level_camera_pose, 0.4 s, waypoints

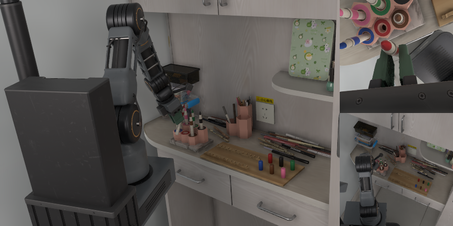R -41 638 1491, 32 93 19, 50 0 -86, 11. Base. Camera 776, -4 38 92, 99 11 0
R490660623532593519550500414011 B500500500

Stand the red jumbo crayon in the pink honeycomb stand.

R492658630549582528550500414000
